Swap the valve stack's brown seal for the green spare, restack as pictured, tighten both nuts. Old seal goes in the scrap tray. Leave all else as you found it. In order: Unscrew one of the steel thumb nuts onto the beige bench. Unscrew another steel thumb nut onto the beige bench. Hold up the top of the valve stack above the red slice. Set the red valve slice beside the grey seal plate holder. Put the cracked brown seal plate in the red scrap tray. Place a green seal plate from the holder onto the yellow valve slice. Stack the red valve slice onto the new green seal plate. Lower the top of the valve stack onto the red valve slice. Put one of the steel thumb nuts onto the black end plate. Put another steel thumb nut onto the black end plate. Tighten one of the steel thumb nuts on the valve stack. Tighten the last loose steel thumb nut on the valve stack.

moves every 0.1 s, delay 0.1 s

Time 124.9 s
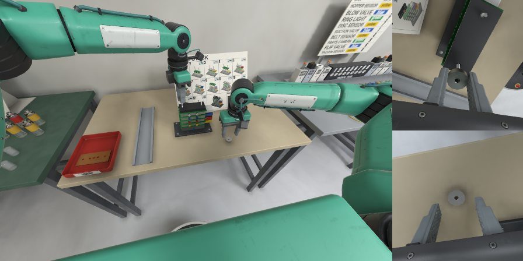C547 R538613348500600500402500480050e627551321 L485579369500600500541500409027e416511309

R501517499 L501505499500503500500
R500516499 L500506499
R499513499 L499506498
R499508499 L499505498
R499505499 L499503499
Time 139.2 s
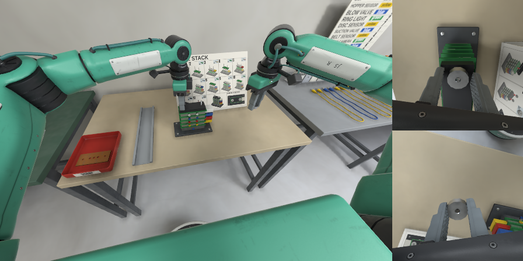C547 R556579355500600500419500442026e636542310 L485587369500600500487500599039e409535316

L500499499500440500500
L499498499500439500500e504491499
L499499498500439500500
L499499498500439500500e503491498
L499499498500440500500
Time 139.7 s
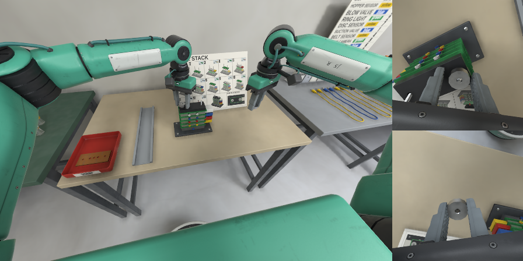C547 R556579355500600500419500442026e636542310 L485587369500600500405500531039e410530315

L499499499500440500500e504490498
L499499499501440500500
L499499499501439500500
L499499499500439500500e505491498
L499499499500440500500
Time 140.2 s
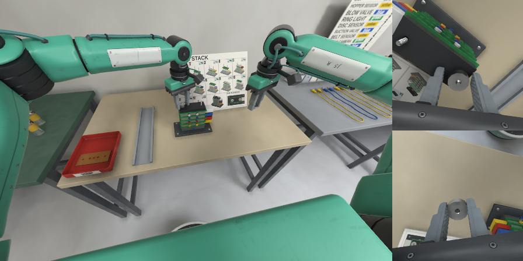C547 R556579355500600500419500442026e636542310 L485587369500600500430500428039e411524313

L499499498500442500500e506488497
L499499498501451500500
L499499499501465500500
L499499499500480500461
L499499499500492500500
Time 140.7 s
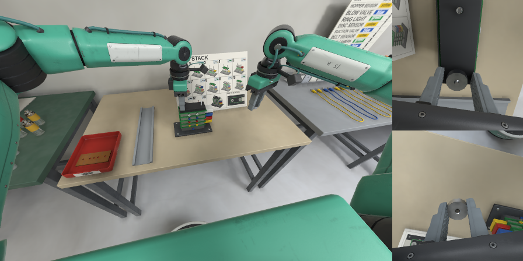C547 R556579355500600500419500442026e636542310 L485587369500600500509500400035e413518312

hold
hold
L499499498500513500500e501503501
L499499498500536500500
L499499498500551500500e497513505
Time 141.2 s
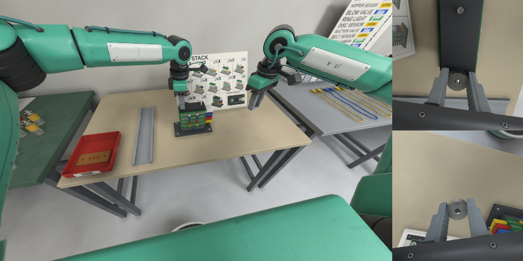C547 R556579355500600500419500442026e636542310 L485587369500600500498500400026e414518311

L500499499500556499500
L500499499500557500500e498514505
L500499499499557500500
L500499499499558500500e499513504
L500499500499558500500
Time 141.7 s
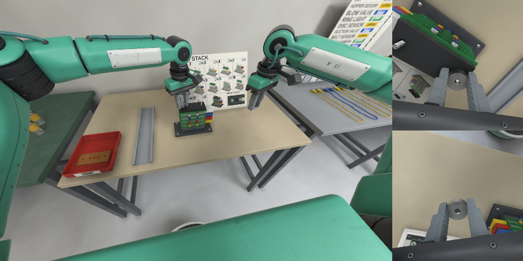C547 R556579355500600500419500442026e636542310 L485587369500600500413500450026e411525314

L500499500500558500500e500512504
L501499500500557500500
L501499500500557500500e501510503
L502499500500557500500
L502499500500557500500e502509503
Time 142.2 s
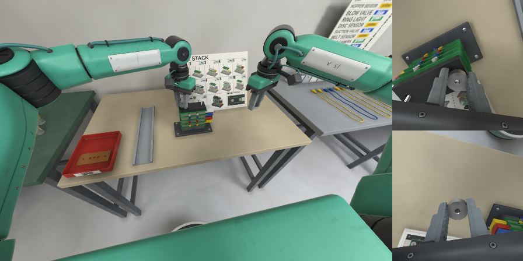C547 R556579355500600500419500442026e637542310 L485587369500600500414500552026e410530315

L502499500499558500500
L502499499499558500500e502509503
L503499499500557499500
L503499499500557499500e502509503
L503499498499558499500
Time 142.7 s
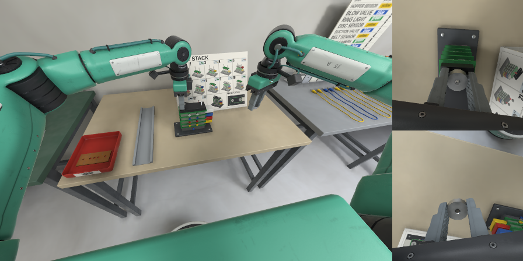C547 R556579355500600500419500442026e637542310 L485587369499600500503500600026e409535316

L503499498499557499500e502507502
L503499498499557499500
L503499498499558500500
L503499497499557500500e503507502
L503499497499558500500
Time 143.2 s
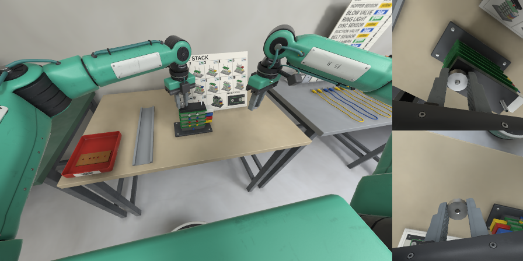C547 R556579355500600500419500442026e637542310 L485587370500600500588500547026e409539316

L502499497499558500500e503506502
L502499497499557500500
L502499497499557500500e502505501
L501499497499545500500
L501499497499522500500
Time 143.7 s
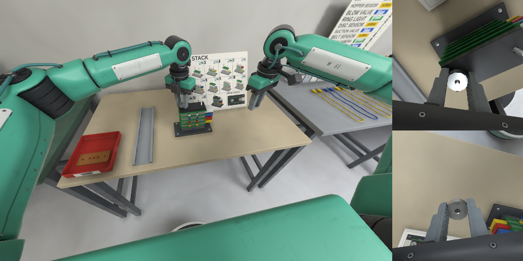C547 R556579354500600500419500442026e637542310 L485587370500600500585500448026e409541317

L501499497500506500500
hold
hold
L501499497500500500513
hold
hold
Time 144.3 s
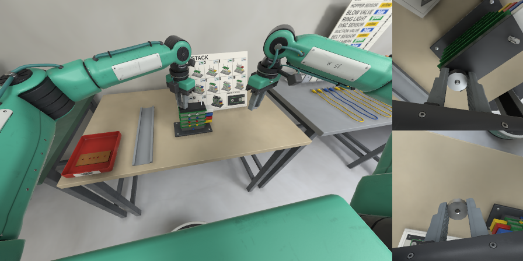C547 R556579354500600500419500442026e636542310 L485587369500600500579500438027e409541317

hold
L499499499500486500500
L499499499500462500500
L499499499500446500500e502496500
L499499499500440500500
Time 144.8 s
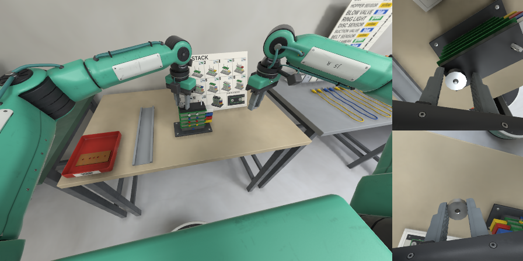C547 R556579355500600500419500442026e636542310 L485587369500600500591500460039e409541317

L499498499500439500500e501495499
L499499498500440500500
L499499499500440500500e502493499
L499499499500439500500
L499499499501439500500e503493500
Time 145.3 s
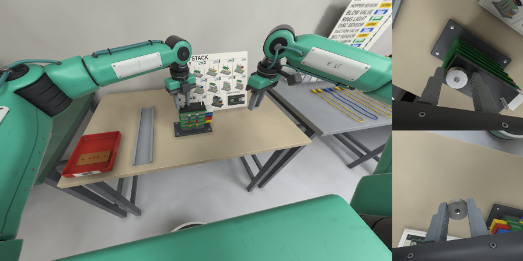C547 R556579355500600500419500442026e636542310 L485587369500600499577500564039e409538316

L500499498500440500500
L499499498500440500500e502493499
L499499499500439500500
L499499499500440500500e504493500
L499499499500439500500
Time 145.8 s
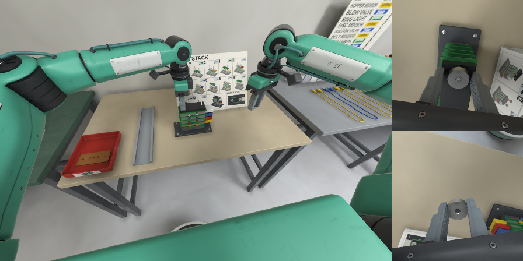C547 R556579355500600500419500442026e636542310 L485587369500600500476500597039e409534316

L499498499501440500500e503492499
L499499498501440500500
L499499498500440500500e504491499
L499499499500439500500
L500499499500439500500e504490498
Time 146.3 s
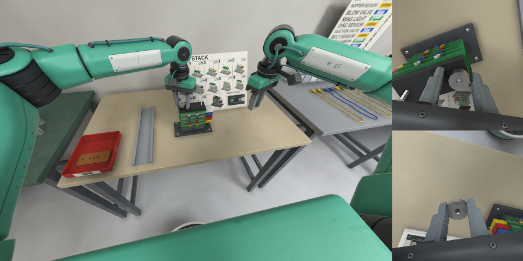C547 R556579355500600500419500442026e636542310 L485587369500600500402500521039e410529315

L499500499501439500500
L499498499501439500500e504489497
L499499498500439499500
L499499499500441499500e504490497
L499499499500442500500
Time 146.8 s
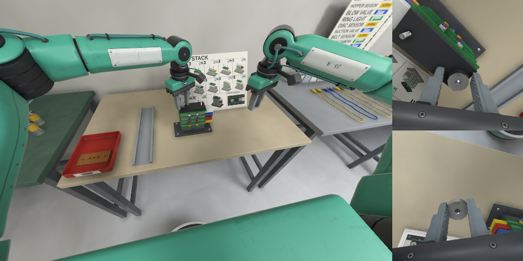C547 R556579355500600500419500442026e636542310 L485587369500600500439500421039e412523313

L499499499501451500500
L499499498501465500500e505493499
L499499499500480500461
L500499499500492500500
hold
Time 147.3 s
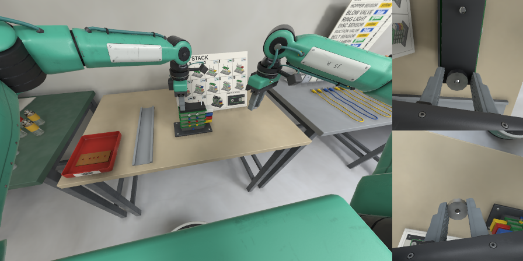C547 R556579355500600500419500442026e636542310 L485587369500600500511500401028e414518312

hold
L499499498500513500500
L499499498500535500500
L499499498500551500500e497512504
L500499499500557500500
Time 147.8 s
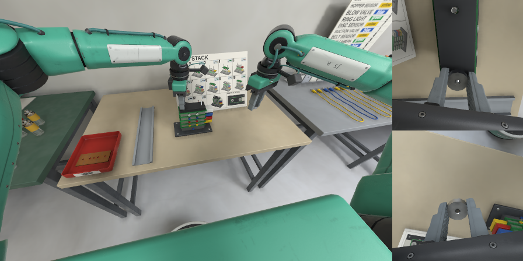C547 R556579355500600500419500442026e636542310 L485587369500600500489500401026e413520312

L500499499500557500500e498513504
L500499499500557500500
L500499499500557500500e499512504
L500499500499557500500
L501499500499558500500e501512504
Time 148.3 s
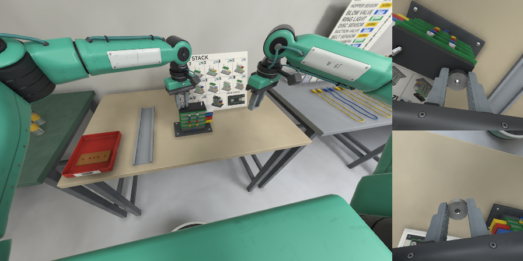C547 R556579355500600500419500442026e637542310 L485587369500600500408500460026e411526314

L501499500500557500500
L501499500500557500500e499510502
L501499500500557500500
L502499500500557500500e501511503
L502499500500557499500
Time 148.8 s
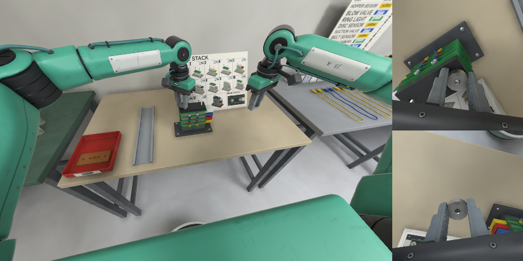C547 R556579355500600500419500442026e637542310 L485587369500600500420500560026e410532315

L503499499500557499500e502508503
L503499499500557500500
L503499499499558500500e504508503
L503499498499557500500
L503499498499557499500e502508502
